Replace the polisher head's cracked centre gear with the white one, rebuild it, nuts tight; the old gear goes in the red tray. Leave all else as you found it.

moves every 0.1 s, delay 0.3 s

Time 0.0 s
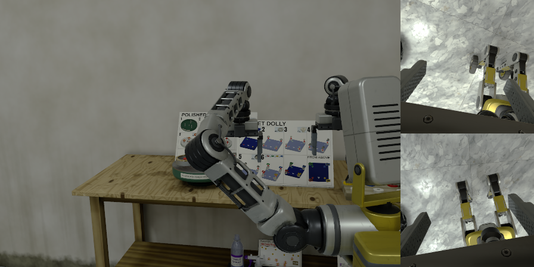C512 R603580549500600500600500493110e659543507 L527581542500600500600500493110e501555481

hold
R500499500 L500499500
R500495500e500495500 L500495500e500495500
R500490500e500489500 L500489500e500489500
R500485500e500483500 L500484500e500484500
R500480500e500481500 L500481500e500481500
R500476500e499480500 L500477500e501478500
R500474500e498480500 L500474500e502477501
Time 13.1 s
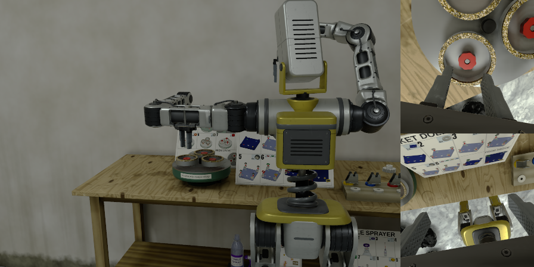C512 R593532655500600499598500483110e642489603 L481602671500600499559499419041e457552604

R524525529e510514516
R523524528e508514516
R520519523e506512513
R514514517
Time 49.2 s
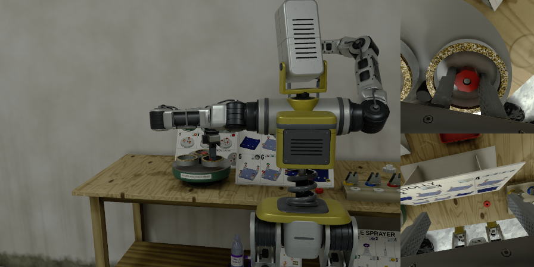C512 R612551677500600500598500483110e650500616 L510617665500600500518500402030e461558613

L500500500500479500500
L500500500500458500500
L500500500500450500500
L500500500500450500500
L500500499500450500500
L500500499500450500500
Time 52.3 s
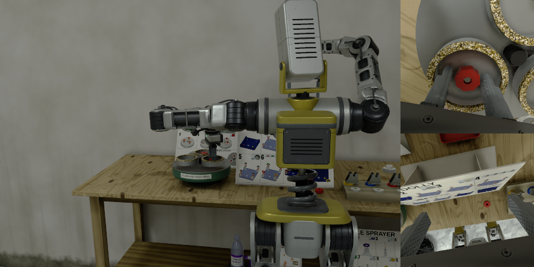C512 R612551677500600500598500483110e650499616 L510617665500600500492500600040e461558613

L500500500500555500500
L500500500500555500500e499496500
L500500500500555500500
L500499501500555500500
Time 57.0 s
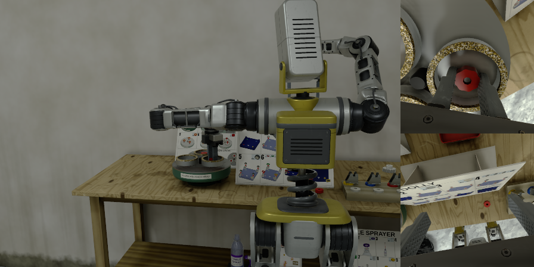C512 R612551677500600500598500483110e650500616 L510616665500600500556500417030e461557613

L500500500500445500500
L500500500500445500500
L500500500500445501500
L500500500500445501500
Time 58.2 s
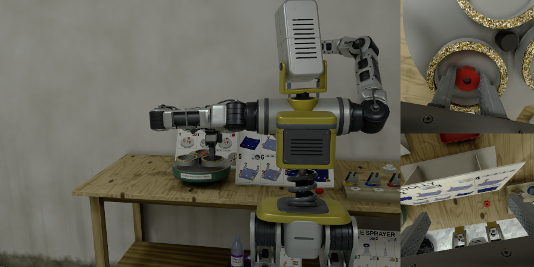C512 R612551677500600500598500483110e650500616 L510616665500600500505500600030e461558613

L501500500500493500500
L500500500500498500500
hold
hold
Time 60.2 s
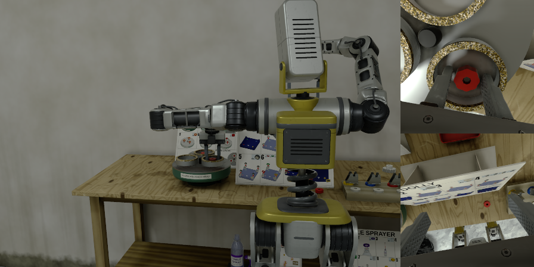C512 R612551677500600500598500483110e650500616 L510616665500600500597500477040e461558613

L500500500500555500500
L500499500500555500500
L500500500500554500500e500497501
L500500500500554500500
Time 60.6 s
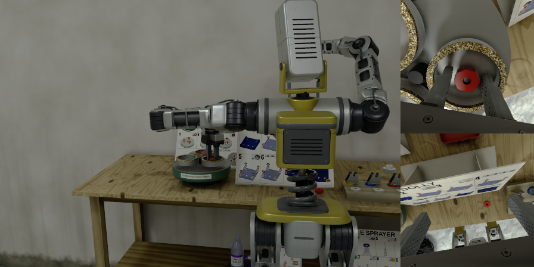C512 R612551677500600500598500483110e650500616 L510616665500600500557500418040e461558613

L499500500500555500500
L500500500500555500500
L500500500500555500500
L500500500500555500500
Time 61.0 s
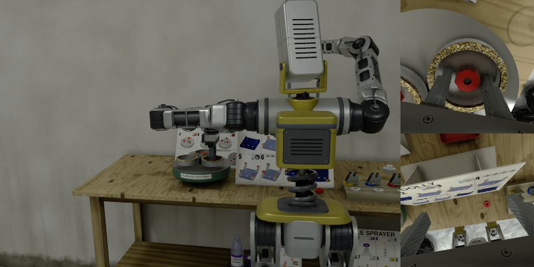C512 R612551677500600500598500483110e650500616 L510616665500600500469500405040e461557613

L500500500500555500500
L500500500500555500500
L500500500500552500500
L500500500500536500500
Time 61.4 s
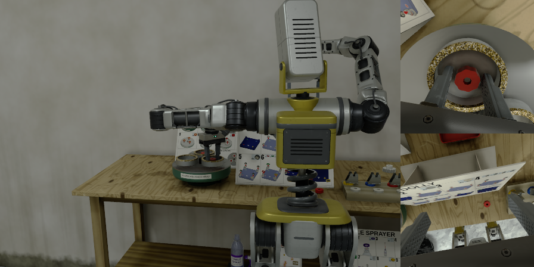C512 R612551677500600500598500483110e650500616 L510616665500600500409500460040e461558613

L500500500500519500500
hold
L500500500500502500500
hold
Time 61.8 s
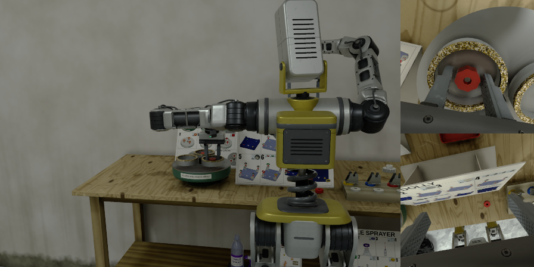C512 R612551677500600500598500483110e650500616 L510616665500600500402500522040e461558613

L500500500500500500460
hold
hold
hold
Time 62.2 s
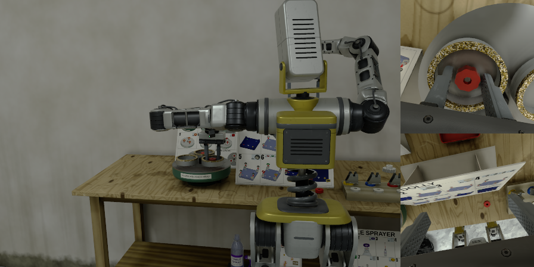C512 R612551677500600500598500483110e650500616 L510616665500600500404500526040e461558613

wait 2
L500500500500476500500
L500500500500453500500e500497501
L500500500500446500500
L500500500500445500500
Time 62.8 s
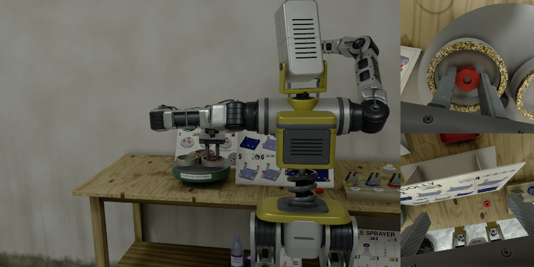C512 R612551677500600500598500483110e650500616 L510616665500600500402500522030e461558613

L500500500501445500500
L500500500501445500500
L500500500500445500500
L500500500500445500500
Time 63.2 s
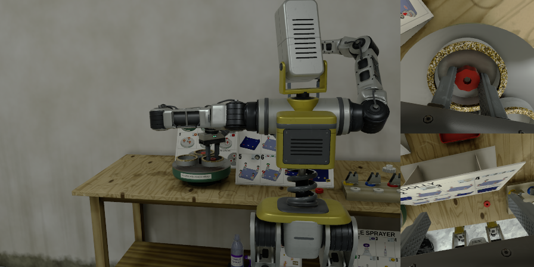C512 R612551677500600500598500483110e650500616 L510616665500600500418500443030e461557613

L501500500500445500500
L500500500500445500500
L500500500500445500500
L500500500500445500500e500496501
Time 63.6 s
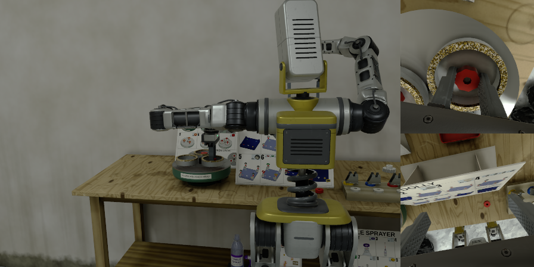C512 R612551677500600500598500483110e650500616 L510616665500600500486500401030e461558613

L500500500500445500500
L500500500500445500500
L500500500500445500500
L500500500500445500500
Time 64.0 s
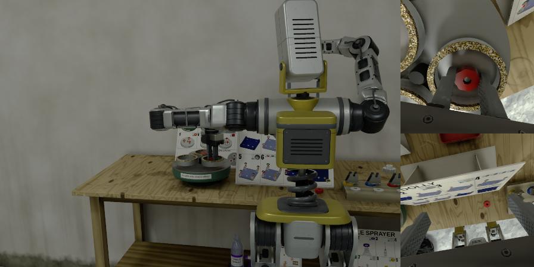C512 R612551677500600500598500483110e650500616 L510616665500600500564500423030e461557613

L500500500500445501500
L500500500500445501500
L500500500500445500500
L500500500500445500500
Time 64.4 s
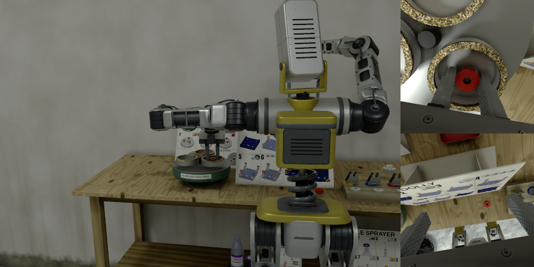C512 R612551677500600500598500483110e650500616 L510616665500600500599500485030e460557613

L500500500500445501500
L500500500500445500500
L500500500500445500500
L500500500500445500500
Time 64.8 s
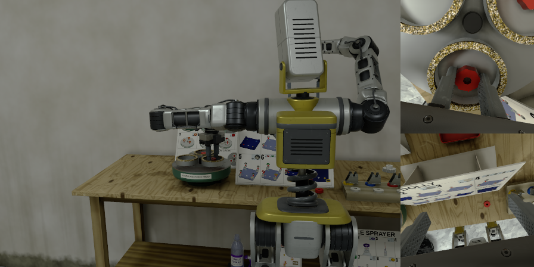C512 R612551677500600500598500483110e650500616 L510616665500600500570500571030e460558613

L500500500500445500500e500497501
L500500500500448500500
L500500500500463500500
L500500500500481500510
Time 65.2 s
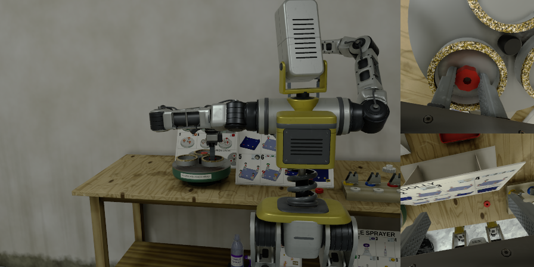C512 R612551677500600500598500483110e650500616 L510616665500600500495500600030e461558613

L500500500500493500500
hold
hold
hold
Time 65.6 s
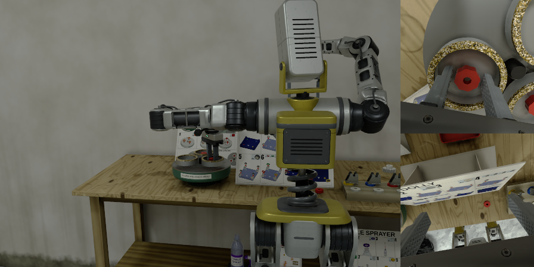C512 R612551677500600500598500483110e650500616 L510616665500600500450500587040e460558613

hold
L501500500500523500500
L501500500500546500500
L500500500500554500500
L499500500500555500500
L500500500500555500500
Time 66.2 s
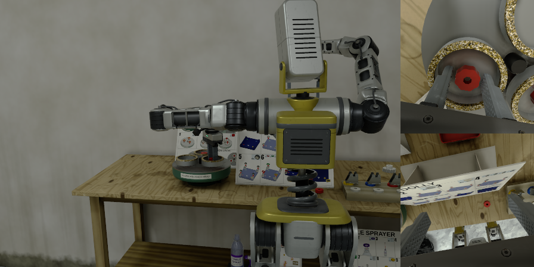C512 R612551677500600500598500483110e650500616 L510616665500600500472500596040e461558613

L500500500500555500500
L500500500500555500500
L500500500500555500500
L500500500500555500500
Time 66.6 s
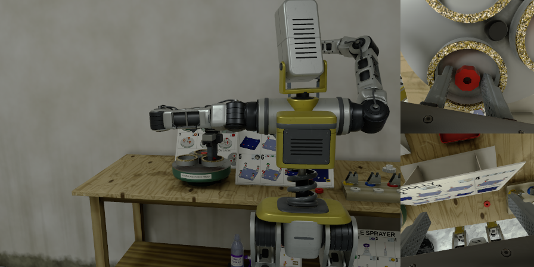C512 R612551677500600500598500483110e650500616 L510616665500600500552500585040e461558613

L500500500500555500500e500497501
L500500500500555501500
L500500500500555501500
L500500500499555500500
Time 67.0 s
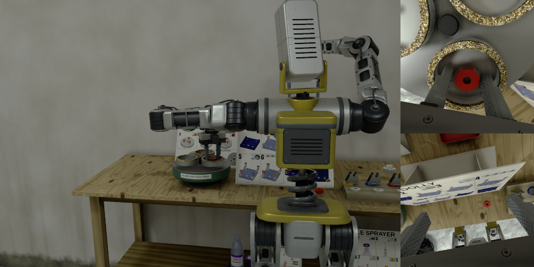C512 R612551677500600500598500483110e650500616 L510616665500600500598500519040e460558613

L500500500500555500500
L500500500500555500500
L500500500500555500500
L500500500500555500500
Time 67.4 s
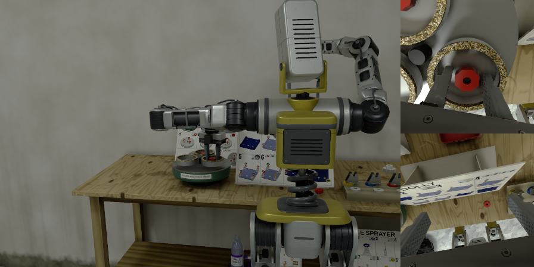C512 R612551677500600500598500483110e650500616 L510616665500600500580500440040e461558613

L500500500500555500500
L500500500500554500500
L500500500500554500500e500497501
L500500500500555500500
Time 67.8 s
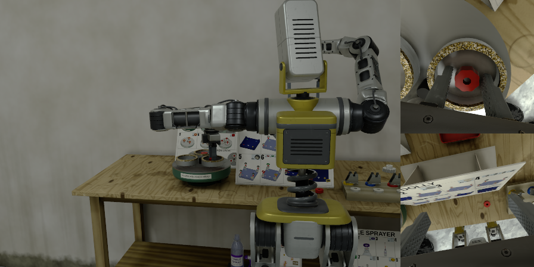C512 R612551677500600500598500483110e650500616 L510616665500600500509500400040e461558613

L500500500500555500500
L500500500500555500500
L500500500500555500500
L500500500500555500500
